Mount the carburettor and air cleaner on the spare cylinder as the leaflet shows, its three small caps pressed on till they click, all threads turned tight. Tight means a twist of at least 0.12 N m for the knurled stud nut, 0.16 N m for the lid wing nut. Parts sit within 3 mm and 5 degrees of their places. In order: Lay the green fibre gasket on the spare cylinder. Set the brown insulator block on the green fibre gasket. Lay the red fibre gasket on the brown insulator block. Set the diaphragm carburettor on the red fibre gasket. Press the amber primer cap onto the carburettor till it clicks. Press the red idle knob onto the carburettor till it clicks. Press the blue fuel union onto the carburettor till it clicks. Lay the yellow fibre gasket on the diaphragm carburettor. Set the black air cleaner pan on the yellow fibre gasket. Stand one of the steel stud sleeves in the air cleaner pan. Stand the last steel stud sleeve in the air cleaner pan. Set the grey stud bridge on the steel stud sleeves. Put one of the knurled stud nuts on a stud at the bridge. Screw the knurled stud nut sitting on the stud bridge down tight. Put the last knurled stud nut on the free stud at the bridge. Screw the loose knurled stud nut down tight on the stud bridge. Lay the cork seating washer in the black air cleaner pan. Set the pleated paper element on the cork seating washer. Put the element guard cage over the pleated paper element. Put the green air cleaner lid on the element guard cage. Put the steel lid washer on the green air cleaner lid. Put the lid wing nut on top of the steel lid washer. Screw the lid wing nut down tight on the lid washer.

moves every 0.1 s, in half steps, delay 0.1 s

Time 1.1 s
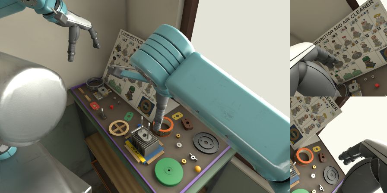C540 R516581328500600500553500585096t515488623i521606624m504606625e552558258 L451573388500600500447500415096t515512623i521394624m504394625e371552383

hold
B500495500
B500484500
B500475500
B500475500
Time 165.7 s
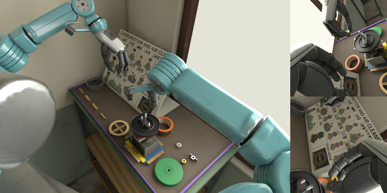C540 R507603358500600506502494600006t515534625i524555625m506556625e558570280 L474591392500600500406500535025t515473624i524434625m506433625e396571374

R481546497
R496530499500500500500
R500512500t499512496
R500502500
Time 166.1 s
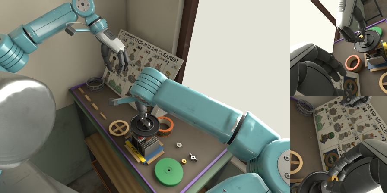C540 R500611357501600505502495600006t515535625i524555625m506556625e556570283 L475591392500600500406500535025t515473624i524434625m506433625e396571374

hold
hold
R502502500498500500500t500510497m500495498
R500506500t500508498i499496499
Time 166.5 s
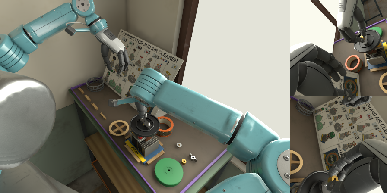C540 R500611357501600505502495600006t515535625i524555625m506556625e556570283 L475591392500600500406500535025t515473624i524434625m506433625e396571374

R500508500
R500510500
R500510500t500509497m500496498
R500508500
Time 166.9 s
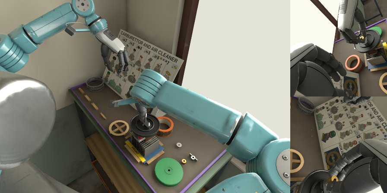C540 R500613356501600504502496600007t515534625i524555625m506556625e556571283 L475591392500600500406500535025t515473624i524434625m506433625e396571374

hold
hold
hold
hold
R500506500
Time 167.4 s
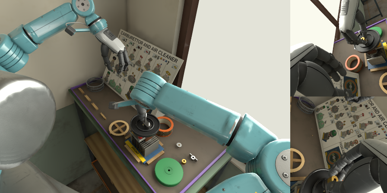C540 R500614356501600504502496600007t515534625i524555625m507556625e557571283 L475591392500600500406500535025t515473624i524434625m506433625e396571374

R500510502500506500500
R500508502500538500500
R498504500500574500500
R498502500500590498500e443452564
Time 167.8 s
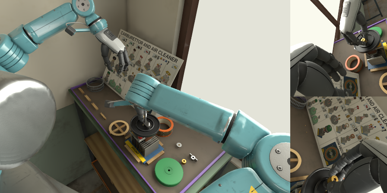C540 R500615357501600504521496598007t515534625i525555625m507556625e555570286 L475591392500600500406500535025t515473624i524434625m506433625e396571374

R500502500500594498500t501510497i498495498m499494497
R500502500500594500500t502511497e427462566
R498502500500586500500t502512497m500493497e425458552
R500500500500554498500
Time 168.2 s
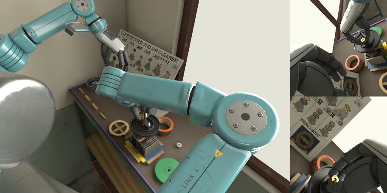C540 R500615357503600502578496562006t514534624i524555625m506556625e542561299 L474591392500600500406500535025t515473624i524434625m506433625e396571374

R500500500500520498500t501512497i499494498m500494498
Re494494501
hold
hold
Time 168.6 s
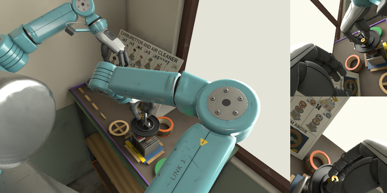C540 R500615357505600502587495548006t515534625i524555625m507556625e535557303 L475591392500600500406500535025t515473624i524434625m506433625e396571374

Rt501509498i499496499m500495498
Rt500503499i499499499m500498499
Rt500499500i500501500m500501500
Rt500499500i500501500m500501500
Rt500498500i500502500m500502500
Rt500498500i500503500m500503500
Rt500495500i500507500m500506500
Ri500509500m500508500
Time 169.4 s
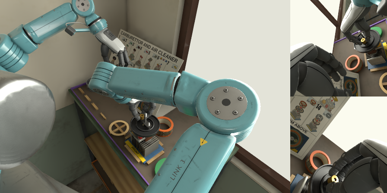C540 R500615357505600501587495549012t514532625i524558625m507559626e535557303 L475591392500600500406500535025t515473624i524434625m506433625e396571374

Ri500506500m500505500
Rt501499499
hold
hold
R500496500i499500500 L504500497500496500500t500497500i500502500m500502500
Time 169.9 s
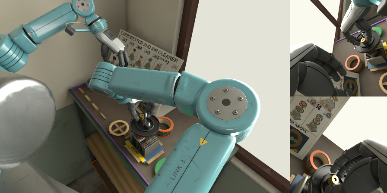C540 R500615357505600501587495549022t515528624i524565625m507565626e535557303 L475591392500600500406500535025t515473624i524434625m506433625e396571374

R500474500500494500500 L513506482501470496500t501496500i500501500
R503450495500482500500 L525514464503440491500t500498500i500501500e438484504
R517442479498458502500 L529518453500426490500t500496499i500501499m500502499
R536448460496434503500 L530518449498424488500t500501500i500501500m500501500
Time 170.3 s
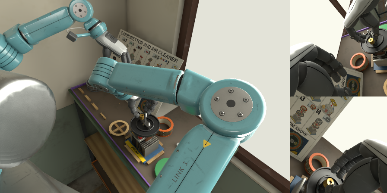C540 R500610357504600502584495554022t515528624i524565625m507565626e537555300 L478593388502600501401502514020t515470624i524435625m506435625e389569375

R559452438496426503500e593528374 L534518448496422488500t500501500
R572458420496428503500e592548352 L534518448496422488500
R579464411498436500500 L532518448494422487500
R583470408498444500500 L533518450494422487500
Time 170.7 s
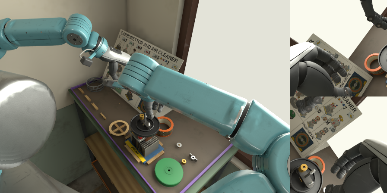C540 R511599344502600501547498588022t515528624i523565625m507565626e555561275 L485597378509600503410509457020t515470624i524436625m506436625e386558370

R583474410496440501500 L533520452492422487500
R579476413496436503500 L533518452490422485500e580460445
R566480429498446502500 L533518452490422485500e588468440
R546486448498460500500 L533518452488424486500e593492447
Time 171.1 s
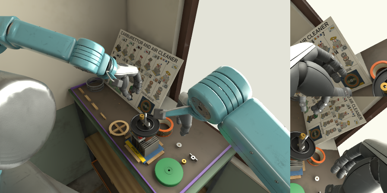C540 R529593325501600501504499600022t515528624i523565625m507565626e564579246 L492601367516599505449512415020t515471624i524436625m506436625e400548359

R524494474496476501500 L531518453488428486500e592524467
R509498493 L526518459488436488500e584544483
L516510475493460493500e551532490
hold
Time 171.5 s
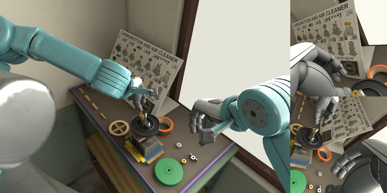C540 R535591318500600500484500599022t515528624i523565625m507565626e564584240 L499605358523597507501507400020t515471624i524436625m506436625e419551352

hold
hold
L500516500e504516512
L500530500e508534523
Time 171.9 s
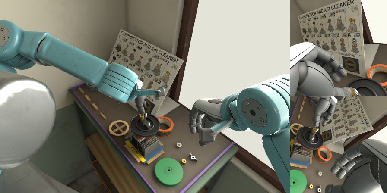C540 R535591318500600500484500599022t515528624i523565625m507565626e564584240 L500605356524597507507506400020t515471624i524436625m506436625e421553351

L500536502e510540525
L500534502e507536521
L500530500e508530515
L500526500e506520509
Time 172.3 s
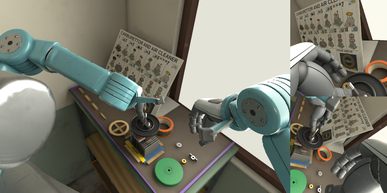C540 R535591318500600500484500599022t515528624i523565625m507565626e564584240 L500612357524597507507506400020t515471624i524436625m506436625e423560356

L500516500e499506504
L500506500
R500500500
L500500500
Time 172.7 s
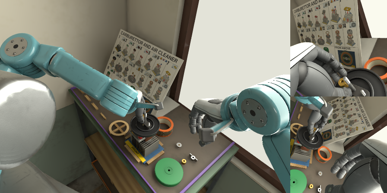C540 R535591318500600500484500599022t515528624i523565625m507565626e564584240 L500616357524597507507506400020t515471624i524436625m506436625e424563357

Lt500498500i500502500m500503500
L500500500498502500500t500496500i500504500m500505500
L500500500498512500500t500496500i500504500
L498500500500550500500t500498500i500502500m500501500e459524545
L498500502500590498500t501493498i499503499m500504498
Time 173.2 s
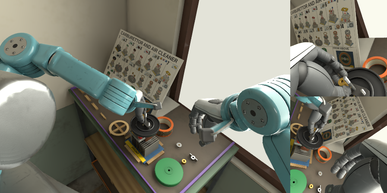C540 R535591318500600500484500599022t515528624i523565625m507565626e564584240 L500616356524597504498505400013t515467624i524439625m506440625e423563358

L497500507498610498500t501484495i498507498m500508497
L499500506500614500500t502479492i498510496m500511495
L503498506500606500500i498510496m499509496e434552543
L505498505500594498500t501483493i499510496
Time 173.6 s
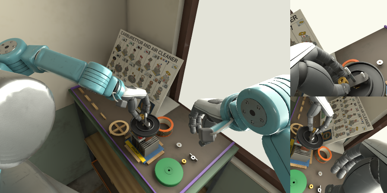C540 R535591318500600500484500599022t515528624i523565625m507565626e564584240 L499616357519597486427505432007t516463623i523441625m507442624e405573372

L505498505500578498500t500490496i499506498m500505498
L505498503500542498500t500498499i500501500m501501500
L502498500498500498500t500501500i500499500m501498500
L499498496498456500500i500498500m500498500
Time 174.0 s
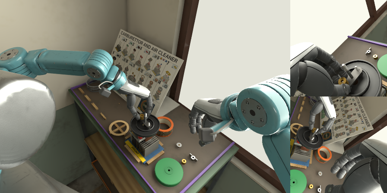C540 R535591318500600500484500599022t515528624i523565625m507565626e564584240 L500616357513597479405505469008t516465623i524441625m506443624e400582376

L497500494500424502500t500501500i500497500m500497500
L497500492500406502500
L499500494500394500500
L501500496502386500500t501500500
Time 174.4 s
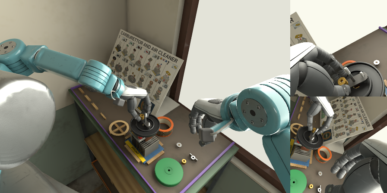C540 R535591318500600500484500599022t515528624i523565625m507565626e564584240 L499615356522597488437504422013t516466623i524438625m507439625e404573373

L502500498502380500500t500499500i500501500
L502500498502406500500t499499501i500503501m500499501
L500500498502456502500t499502501
L498502500500516502500t500496499i500501499m500502499e487494506
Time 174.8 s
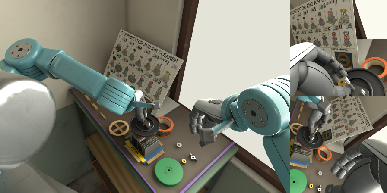C540 R536591317500600500484500599022t515528624i523565625m507565626e564584240 L500615356525597506504505400013t515467624i524439626m507439625e422568361

L496502503500570502500t502484494i499506497m499508496
L496500503500604502500t503473489i498512495m499515494
L497500505500614500500t502476491i498511497m499512496e405540564
L499498506500610498500t501478491i498511497m500511496e416536548
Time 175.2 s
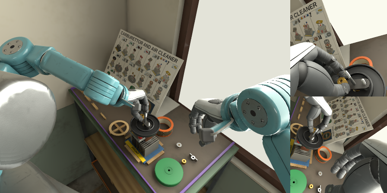C540 R535591318500600500484500599022t515528624i523565625m507565626e564584240 L500616356523597493452505412006t517462623i524442624m506442624e413570368

L503498506500602498500t500480492i498510496m500510496
L505498507500592498500t500485494i498507497m500508496
L505498505500562498500t500493498i499503499m500504499
L503498504500522498500t500499499i500499500m499500500e498508502
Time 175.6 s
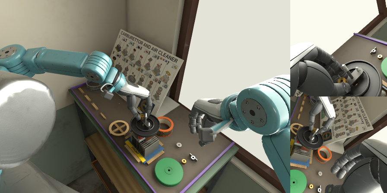C540 R535591318500600500484500599022t515528624i523565625m507565626e564584240 L500616357513597479407505465006t517463624i523442625m506443624e400579376

L500498500500476500500t500500499i500499500m499498500
L497500496500438500500t499500499i500498500m500497500e510466488
L497500494500416500500t499500500i500497500m500497500
L497500494500400500500t500501500m500498500
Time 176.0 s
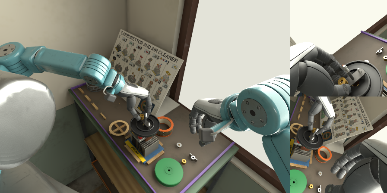C540 R535591318500600500484500599022t515528624i523565625m507565626e564584240 L499616357518597483418505443011t517465623i524439625m506440625e400577375

L499500494500388500500
L503500495500384500500e601462433
L504500497500390500500t499500501i500501501m501502501
L502500498502430500500t499503501i500503501
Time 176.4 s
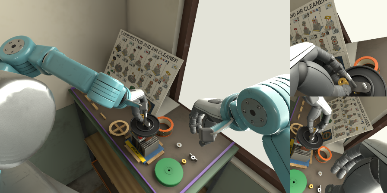C540 R535591318500600500484500599022t515528624i523565625m507565626e564584240 L500615357525597501485505401014t516467624i524437625m506439625e416568365

L500502498502484502500t499501500i500502500m501500500
L498502502500546502500t500492498i500504498m500504498e462498526
L496500503498592500500t501484496i499506498m499507497
L496500503498612500500t502478493i499509497m499510496
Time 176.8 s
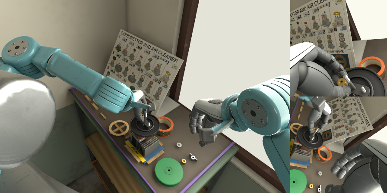C540 R535591318500600500484500599022t515528624i523565625m507565626e564584240 L500616356525597500482505402010t516466624i524441625m506441625e420567362

L499500504500614500500t501479492i498509497m499510496e412542556
L501498506500604500500t500483493m500509496e427536540
L503498506500594498500t499487495i499507497m500506497
L505498505500580498500t499492498i499504499m500504499
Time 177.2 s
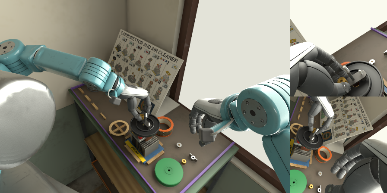C540 R535591318500600500484500599022t515528624i523565625m507565626e564584240 L499616357517597483417504444006t517462624i523441625m506442624e402574373

L503498504500546498500t500497499i500501500m500501500
L502498502500504498500t500499500i500499500m500499500e496498501
L498500498498460500500t500500499i500498500m500498500e499476494
L495500497498428500500t500500499i500497500m500497500
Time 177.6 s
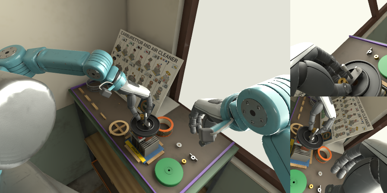C540 R535591318500600500484500599022t515528624i523565625m507565626e564584240 L500616357513597479407505463009t518465624i524441625m506442625e400580376

L497500494500408500500t500501500
L499500494500396500500t500501500
L501500494500386500500i500499500
L503500495502382500500i500500499e604464427
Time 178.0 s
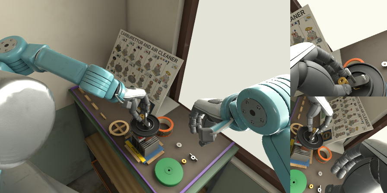C540 R535591318500600500484500599022t515528624i523565625m507565626e564584240 L499616356524597492453504412012t517466624i524438625m506439625e407570370

L504500497502404502500t498499500i500503500m501502500
L502500498502452502500t499494499i500502500
L498502500500510502500t500483494i499507498m500507497
L496502503500566500500t503473489i498511496m499512494
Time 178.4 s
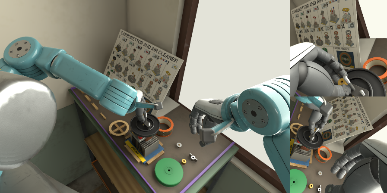C540 R536591317500600500484500599022t515528624i523565625m507565626e564584240 L500615356524597506503505400011t516465624i524440625m507440625e423566359

L497502505500600500500t502476490m499511495e407522567
L497500507500614500500t501478491i498508497
L499498508500612500500t499481492m500509496e415536550
L501498508500600500500t499483493i499507498e441536534
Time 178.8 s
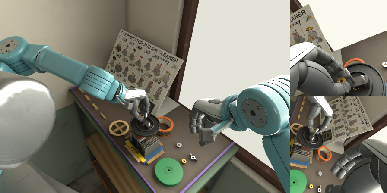C540 R535591318500600500484500599022t515528624i523565625m507565626e564584240 L500616356522597489437505423006t518462623i523441624m506442624e408570370

L503498506500592498500t498484494i499507498m500507497e471544523
L505498505498568498500t499492497i500504499m500504498
Lt501500500i499500500m499500500
L502498502500486498500t500501500i500499500m500499500
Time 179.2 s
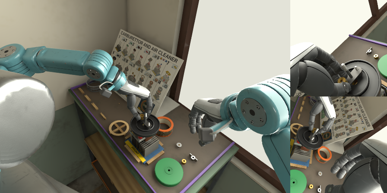C540 R535591318500600500484500599022t515528624i523565625m507565626e564583240 L499616357512597478405504469007t518463624i524441624m506442624e400579375

L498500498500446498500t499501500i499498500m500498500e503470491
L495500495500420500500t499500499i500498500m500497500
L497500494500402500500
L501500494500392500500
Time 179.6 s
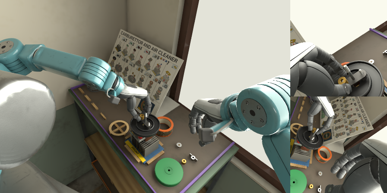C540 R535591318500600500484500599022t515528624i523565625m507565626e564584240 L499616357520597485427504432012t518465624i523438625m506439624e401574374

L503500493500384500500
L503500495500384500500t497502501i501499501m501499501
L502500498502422502500t498503501i501503501m501502501
L500500498502474502500t498503501
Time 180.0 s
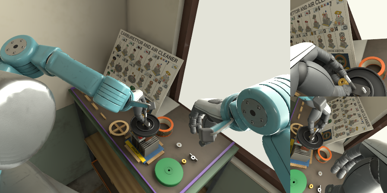C540 R535591318500600500484500599022t515528624i523565625m507565626e564584240 L500615356525597505499505400014t516467624i524438625m506438625e420566362

L498502500500534502500t500491498i499504499m500504499e469498521
L498502502498584500500t502477492i498510496m499510495
L496502503498608500500t503471489i498512495m499512494e403526568
L497500505500614500500t502478491i498510496m499510495
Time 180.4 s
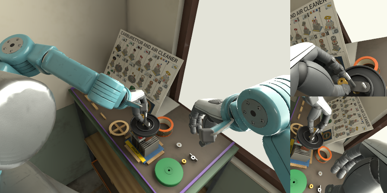C540 R535591318500600500484500599022t515528624i523565625m507565626e564584240 L500616356524597496466505406007t516464623i523442625m506442624e416567364

L501498506500608500500t500482493m500508496e428540544
L503498506500596498500t499486494i498508497m500506497
L505498505500584498500t498488496i499507497m500505498
L505496505500554498500t498490497i499505499m500504499
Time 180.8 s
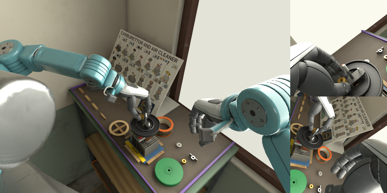C540 R535591318500600500484500599022t515528624i523565625m507565626e564584240 L499616357515597481411505455006t517463623i523441625m506442624e400575374

L503496504498522498500t497491497i499505498
L502498502t497491497m500503499
Lt497493498i500503499m500502499
Lt498495498i500502499m500501499
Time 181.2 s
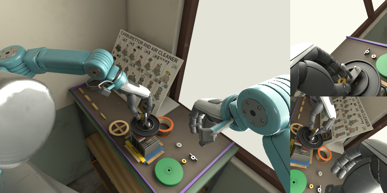C540 R535591318500600500484500599022t515528624i523565625m507565626e564584240 L500616357512597478404505471007t517464624i523442625m506442624e400580376

L502498502500496498500t499498499i500501500m500501500
L500498500500492500500t501500500i500499500m500499500
L498500498500464500500t501500500
L497500496500434500500t500501500i500498500m500498500e509474491
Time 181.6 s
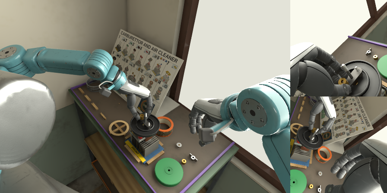C540 R535591318500600500484500599022t515528624i523565625m507565626e564584240 L500616357513597479406505465010t517466624i524441625m506442625e400579376

L497500494500416500500t500502500i499497500m500497500e534476483
L499500494500400500500
L499500494500390500500
L501500494500384500500t500501500m500499500
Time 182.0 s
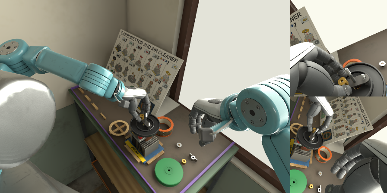C540 R535591318500600500484500599022t515528624i523565625m507565626e564584240 L500616357524597491448505415015t517468624i523438625m506439625e406573372

L501500496500392502500t498498500i501502500m501502500e598474428
L502500498502436502500i501503500
L500500500502492502500
L496500501500550502500t500496499i499500500
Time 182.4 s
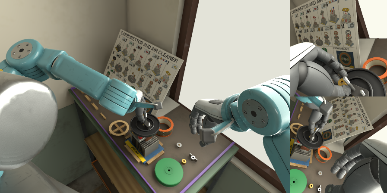C540 R536591317500600500484500599022t515528624i523565625m507565626e564584240 L500615357524597506504505400012t515467624i524439625m507440625e423568360

L496502503500594500500t501489497i499502499m499503499
L499502504498612500500t501487496i499504499m499505498e401532566
L499500504500614500500t501486495i499506498m499506497
L501500506500606500500t500486495i499507498e433536537
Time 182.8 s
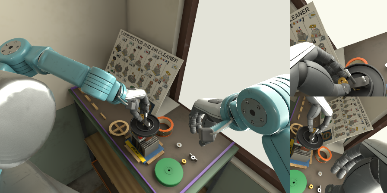C540 R535591318500600500484500599022t515528624i523565625m507565626e564584240 L500616356522597490442504419008t516463624i523440625m506441625e409572370

L505500507500596498500i499507497m500507497
L505498505500576498500t500492497i499504498m500504498
L505498503500540498500t500498499i500500501m500500501
L502498502500496498500t500501500i500498501m500498501
